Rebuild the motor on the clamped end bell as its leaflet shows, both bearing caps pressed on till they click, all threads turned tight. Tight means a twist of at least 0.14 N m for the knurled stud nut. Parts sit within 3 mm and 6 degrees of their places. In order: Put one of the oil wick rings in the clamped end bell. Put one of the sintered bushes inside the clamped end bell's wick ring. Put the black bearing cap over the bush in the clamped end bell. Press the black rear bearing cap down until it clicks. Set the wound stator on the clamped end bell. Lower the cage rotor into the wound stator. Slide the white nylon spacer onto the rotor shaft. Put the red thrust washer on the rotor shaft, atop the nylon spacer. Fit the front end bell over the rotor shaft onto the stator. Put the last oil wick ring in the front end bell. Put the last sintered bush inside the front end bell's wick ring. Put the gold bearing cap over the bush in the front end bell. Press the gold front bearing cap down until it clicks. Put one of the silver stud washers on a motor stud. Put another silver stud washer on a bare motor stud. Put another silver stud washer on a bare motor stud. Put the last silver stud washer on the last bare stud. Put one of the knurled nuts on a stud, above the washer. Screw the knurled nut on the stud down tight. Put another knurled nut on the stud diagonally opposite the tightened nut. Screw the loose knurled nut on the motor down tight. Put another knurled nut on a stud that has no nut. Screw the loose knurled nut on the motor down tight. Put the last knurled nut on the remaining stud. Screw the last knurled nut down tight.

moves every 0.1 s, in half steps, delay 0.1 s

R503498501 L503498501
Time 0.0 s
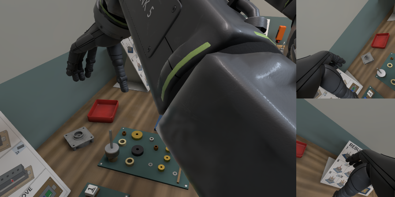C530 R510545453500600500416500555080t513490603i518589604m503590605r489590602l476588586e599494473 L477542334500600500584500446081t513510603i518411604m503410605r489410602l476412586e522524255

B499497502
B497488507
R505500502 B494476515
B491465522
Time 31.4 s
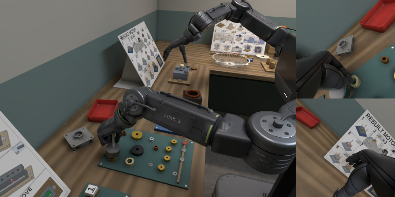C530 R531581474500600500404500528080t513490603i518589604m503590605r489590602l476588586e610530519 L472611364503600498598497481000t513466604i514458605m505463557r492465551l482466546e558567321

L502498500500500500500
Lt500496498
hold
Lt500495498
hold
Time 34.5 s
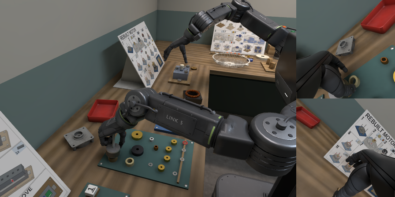C530 R531581474500600500404500528080t513490603i518589604m503590605r489590602l476588586e610530519 L472611364501600499598499481020t512483604i512438605m505463562r492466555l482467550e559567321

hold
Lt500496500i500505500
Lt500497500i500505500
L505538494504498504500t500497500i500505500l501500500
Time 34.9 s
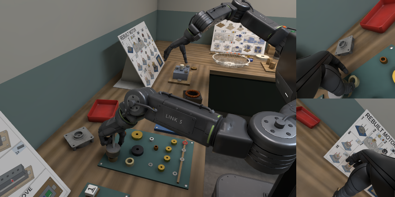C530 R531581474500600500404500528080t513490603i518589604m503590605r489590602l476588586e610530519 L472611364502600499598498481013t513479604i513443605m505463562r492466555l482467550e558568321

Lt500497500i500505500
Lt500497500i500505500
Lt500497500i501505500
Lt500497500i501505500
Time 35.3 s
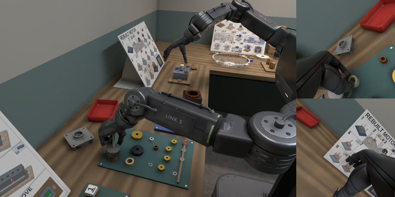C530 R531581474500600500404500528080t513490603i518589604m503590605r489590602l476588586e610530519 L472611364502600498598498481007t513475604i513449606m505463562r492466555l482467550e558568321

Lt500496500i501505500
Lt500496500i500505500
Lt500496500i500505499
Lt500496500i501505499
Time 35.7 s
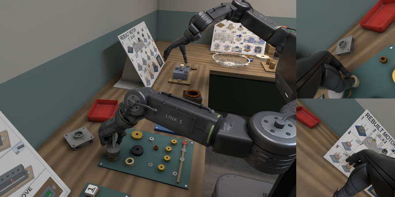C530 R531581474500600500404500528080t513490603i518589604m503590605r489590602l476588586e610530519 L472611364502600498598498481000t513471604i514454606m505463562r492466555l482467550e558568321

Lt500496500
Lt500496500i500501500
Lt500496500
Lt500495500
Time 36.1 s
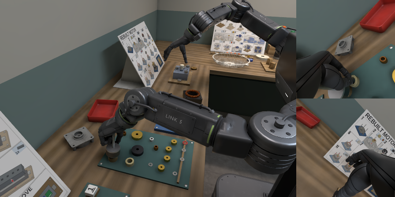C530 R531581474500600500404500528080t513490603i518589604m503590605r489590602l476588586e610530519 L472611364502600498598498481000t513468605i514457605m505463562r492466555l482467550e558568321

Lt500497499i501504499
Lt501493497i502509497m500500498r500500499l500500498
Lt500495498i501506498m500500497r500500498
L498502498500500500500
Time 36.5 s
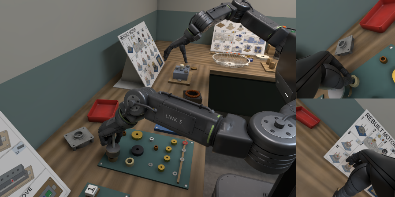C530 R531581474500600500404500528080t513490603i518589604m503590605r489590602l476588586e610530519 L472611364502600498598498481000t513467604i515458605m505463561r492466555l482467549e558568321

Lm500500497r500500497l501499498
Li500503499
Lt500495498i500502499m500500499
Lm500500501r500499500
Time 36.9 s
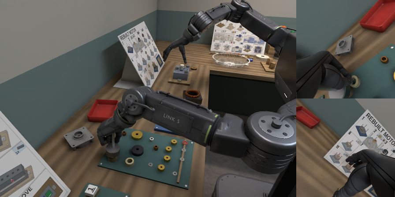C530 R530581474500600500404500528080t513490603i518589604m503590605r489590602l476588586e610530519 L472611364503600498598496481000t513467605i514459605m505463558r492466552l482466547e558567322

Lm500500501
Lt500496499i500501500r500500501l500500501
L502498500500500500500
Lt500495499
Lt500494498i501503498r500500499
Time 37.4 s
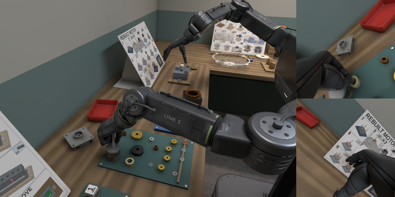C530 R531581474500600500404500528080t513490603i518589604m503590605r489590602l476588586e610530519 L472611364503600498598497481000t513468605i514458605m505463559r492466553l482466547e558567321

Lm500500499l500500499
hold
Lt500497499i500500499
Lt500505500i499491502m500500502r500500501l500500501
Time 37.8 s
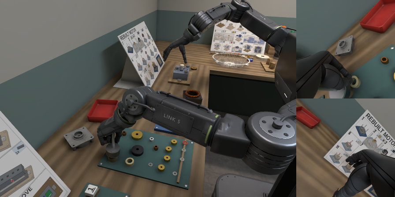C530 R531581474500600500404500528080t513490603i518589604m503590605r489590602l476588586e610530519 L472611364503600498598497481000t512468605i515459605m505463558r492466552l482466547e558567321

Lt500513500i498481502m500500504r500501502
Lt500516500i498479502r500501503
Lt499514500i498481500r500500502l500500501
Lt500507500i500492499m500500501l500500501
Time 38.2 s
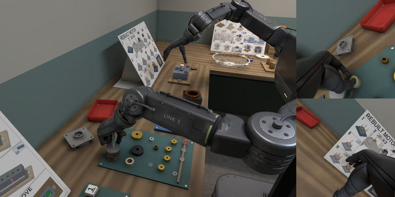C530 R531581474500600500404500528080t513490603i518589604m503590605r489590602l476588586e610530519 L472611364503600498598497481010t513477605i513446607m505463561r492467553l482466548e558567321

Lt500502500i500498499r500499501l501501502
Lt500499500i500501499r500500501
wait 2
L504506500502498502500t500499500i500501500
L506516499503498506500
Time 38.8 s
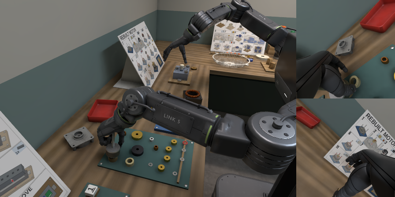C530 R531581474500600500404500528080t513490603i518589604m503590605r489590602l476588586e610530519 L472611364503600498598497481020t512483605i513438606m505463562r492466555l482467550e558567321

L508512497503498506500
L508498497504498504500
L508492499
L506492499
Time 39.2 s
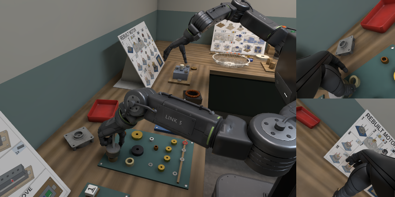C530 R531581474500600500404500528080t513490603i518589604m503590605r489590602l476588586e610530519 L472611364502600499598498481019t512483605i513439606m505463562r492466555l482467550e559567320

hold
hold
hold
hold
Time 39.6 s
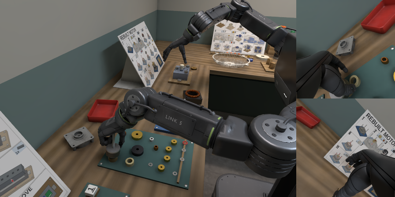C530 R530581474500600500404500528080t513490603i518589604m503590605r489590602l476588586e610530519 L472611364502600500598498481019t512483605i513439606m505463562r492466556l482467550e559567320

L504504500
L504514500
L504522500
L504530498r499501500
L504536498
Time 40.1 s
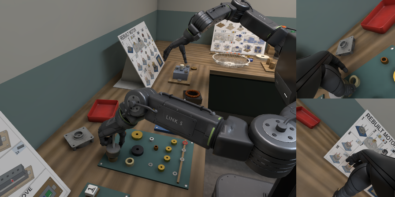C530 R531581474500600500404500528080t513490603i518589604m503590605r489590602l476588586e610530519 L472611364501600500598499481019t512483605i513439606m505463562r492466555l482467550e559568320

L504538498t500497500i500504500
L504538496t500495500i500506500
L504538496t500495500i500506500r500500501
Lt500495500i500506500
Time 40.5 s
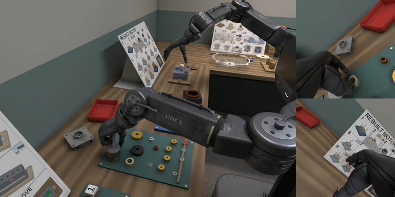C530 R531581474500600500404500528080t513490603i518589604m503590605r489590602l476588586e610530519 L472611364502600499598498481016t512481605i513442606m505463562r491466555l482467550e558568321

Lt500495500i500506500
Lt500496500i500507500
Lt500495500i501507500
Lt500495500i501507500
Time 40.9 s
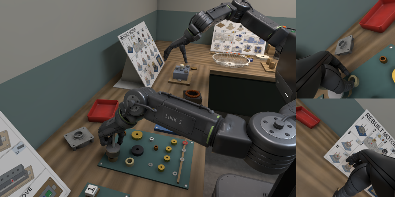C530 R531581474500600500404500528080t513490603i518589604m503590605r489590602l476588586e610530519 L472612364503600498598497481006t513475605i513449606m505463562r491466556l482467550e558568322

Lt500495500i501507499
Lt500495500
Lt500495500
Lt500495500
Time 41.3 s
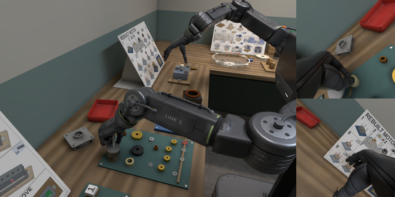C530 R531581474500600500404500528080t513490603i518589604m503590605r489590602l476588586e610530519 L472612364503600498598497481000t513469605i514457605m505463562r491466556l482467550e558568322

Lt500498499i500501500
Lt500493498i501507498m500500499r500500498l500500499
Lt501492497i502509497m500500497l501500498
Lt500495498i501506498r500500497
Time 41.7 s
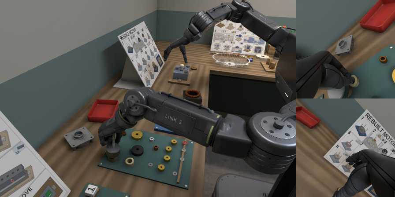C530 R531581474500600500404500528080t513490603i518589604m503590605r489590602l476588586e610530519 L472612364503600498598497481000t513467605i514457605m505463562r491466556l482467550e558568322

Lt501495498m500500497l501500498
L498502498500500500500m500500497r500500498l500500498
Lr500500498
Ll500499499
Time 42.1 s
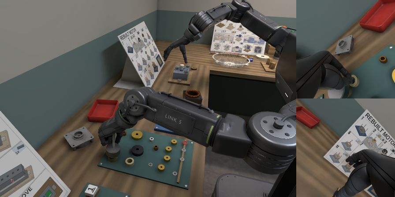C530 R531581474500600500404500528080t513490603i518589604m503590605r489590602l476588586e610530519 L472611364504600498598496481000t512467604i514458605m505463558r491466553l482467547e558568322

Lr500499498
Lr500499499
hold
Lt500495498i501504498
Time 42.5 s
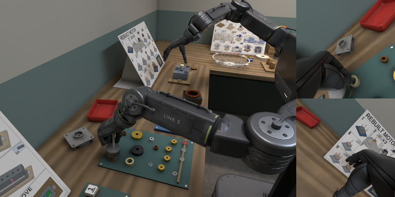C530 R531581474500600500404500528080t513490603i518589604m503590605r489590602l476588586e610530519 L472611364504600497598496481000t513467604i514458605m505463557r491465551l482467546e558568322

L502498500500500500500
hold
Li501504499
Lt500496499
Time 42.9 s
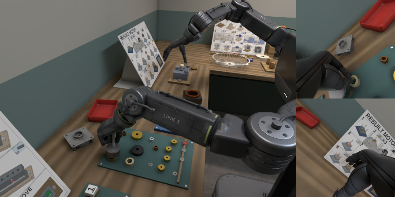C530 R531581474500600500404500528080t513490603i518589604m503590605r489590602l476588586e610530519 L472611364504600497598495480000t513467604i514458605m505463557r491465551l482466546e558568322

L502498500500500500500
hold
hold
hold
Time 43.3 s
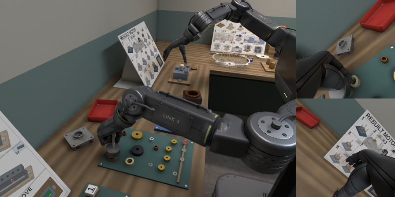C530 R531581474500600500404500528080t513490603i518589604m503590605r489590602l476588586e610530519 L472611364504600497598495480000t513467604i515458605m505463557r491465551l482466546e558568322

Li500503498
Lt500500499i500498500m500500501r500500501
Lt500510500i499488501m500500503r500500502l500500501
Lt499516500i498481501m500500505r500499503
Lt499517500i498482500r500500503l500500501
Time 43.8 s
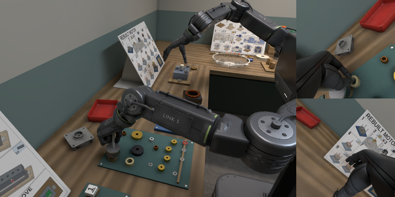C530 R531581474500600500404500528080t513490603i518589604m503590605r489590602l476588586e610530519 L472611364504600497598495480000t513468604i515455605m505463558r491465552l482466546e558567322

Li499489500l500500501
Lt500504500l500500501
Ll500500501
Lr500501501l501500501
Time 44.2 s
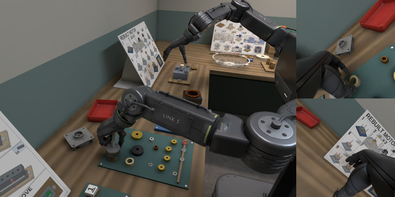C530 R531581474500600500404500528080t513490603i518589604m503590605r489590602l476588586e610530519 L472611364504600497598495480020t512483604i513438605m505463562r492466555l482467549e558567322

Lt500499500i499501499
Ll501500501
Lt500499500
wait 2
L504512502l500501501
L506522505
L507514513503498506500
L508504521505498509500
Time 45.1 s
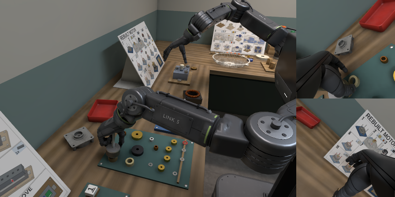C530 R531581474500600500404500528080t513490603i518589604m503590605r489590602l476588586e610530519 L472612364504600497598495480019t512483604i512439605m505463562r492466555l482467550e558568322

L515498528505498511500
L527492535
L549488535
L569486535497496508500
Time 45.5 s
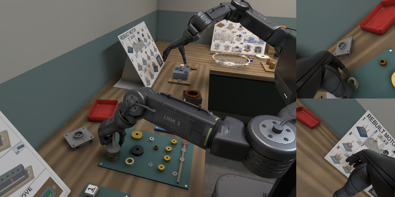C530 R530581473501600500404500528080t513490603i518589604m503590605r489590602l476588586e610530519 L472611366503600502598498481019t512483604i512439605m505463562r492466555l481468550e559568321

L586494521493486507500
L504492498498498502500t500501500i500499500l504502499
hold
hold
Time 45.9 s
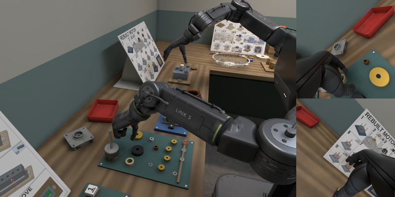C530 R532581475500600500404500528080t513490603i518589604m503590605r489590602l476588586e611530519 L481609370502600501598498482019t512483604i512438605m505463562r492466555l482467550e561568317

hold
hold
L506494501500500504500
L506492503
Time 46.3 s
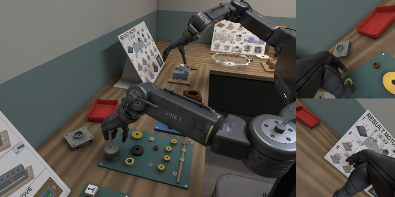C530 R530581474501600500404500528080t513490603i518589604m503590605r489590602l476588586e610530519 L475609368504600502598496479021t512484604i512438605m505463562r492466555l483467550e559568320

L502490502
L500488504
L501486506
L503484508500498502500
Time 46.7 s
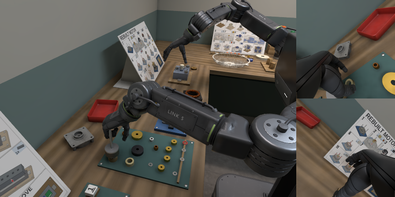C530 R530581474500600500404500528080t513490603i518589604m503590605r489590602l476588586e610530519 L475607369503600502598498479021t512484604i512438605m505463562r492466555l483467550e559567320

L505484511498498504500
L505486513497498506500
L505488513497498506500
L505488511497498506500
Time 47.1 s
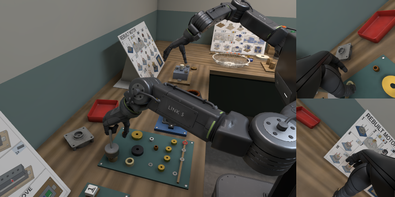C530 R531581474500600500404500528080t513490603i518589604m503590605r489590602l476588586e610530519 L475605370501600501598499480021t512484604i512438605m505463562r492466555l483467550e559567320

hold
L504494504
hold
hold
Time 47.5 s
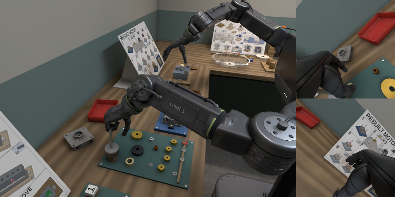C530 R531581474500600500404500528080t513490603i518589604m503590605r489590602l476588586e610530519 L475604371499600500598501481021t512484604i512438605m505463562r492466555l483467550e559566320

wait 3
L502498498
hold
L500500498
hold
hold
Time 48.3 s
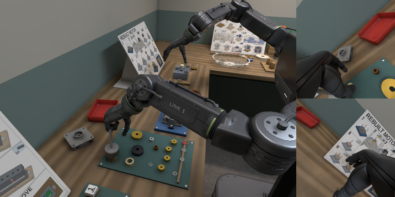C530 R531581474500600500404500528080t513490603i518589604m503590605r489590602l476588586e610530519 L475604371499600500598501481021t512484604i512438605m505463562r492466555l483467550e559566320

hold
L516496504t500499500i500501500
L532496505500498502500t501496500i501504500l500500499
L552496501500494502500t500499500i500501500l499500500
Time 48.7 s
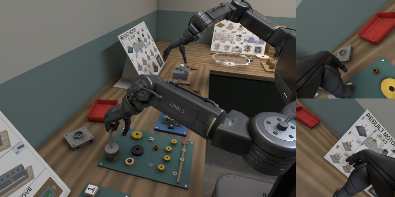C530 R530581474500600500404500528080t513490603i518589604m503590605r489590602l476588586e610530519 L476604371499600500598501481020t512483604i512438605m505463562r492466555l483467550e559566320

L567498491500488500500t500496500i500503500l500500499
L575502472500478500500t500501500i500499500l500500501
L573506451500468498500l501500500
L548512428500460498500e539492454
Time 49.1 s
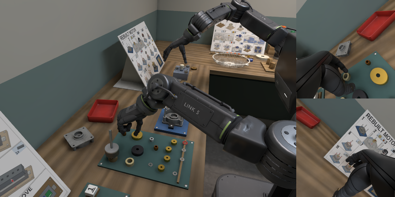C530 R531581474500600500404500528080t513490603i518589604m503590605r489590602l476588586e610530519 L486604369498600500599502489017t512481604i513440605m505463562r492466555l482467550e563567314

L519516415500458498500
L494518421500458498500
L482522436500458498500
L478522458500458500500
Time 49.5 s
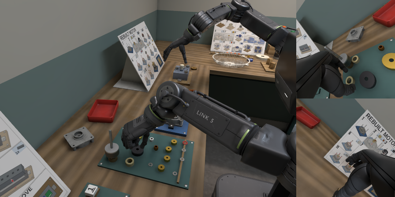C530 R531581474500600500404500528080t513490603i518589604m503590605r489590602l476588586e610530519 L489607356499600500599501512019t512482604i513439605m505463562r492466555l482467550e569566307

L482520476500460500500
L489512489500470500500
hold
hold
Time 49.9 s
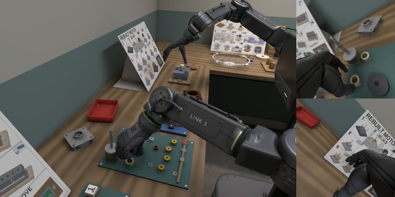C530 R530581474500600500404500528080t513490603i518589604m503590605r489590602l476588586e610530519 L486610352499600501595501533019t512482604i513439605m505463562r492466555l482467550e567567309

hold
hold
L502508502
L502516502
L502524502
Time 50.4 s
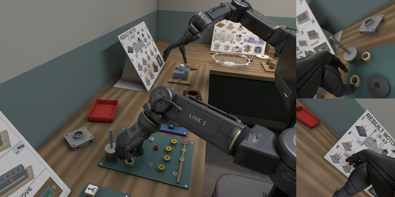C530 R531581474500600500404500528080t513490603i518589604m503590605r489590602l476588586e610530519 L486610352499600500594501534019t512482604i513439605m505463562r492466555l482467550e567567310

L502526500
L502524500
L502518500
L502510502
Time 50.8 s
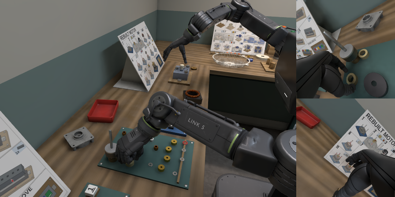C530 R531581474500600500404500528080t513490603i518589604m503590605r489590602l476588586e610530519 L486615352499600500594501534019t512482604i513439605m505463562r492466555l482467550e567569310

hold
hold
Lt500498500i499502500
Lt500496500i499504500
Li500504500
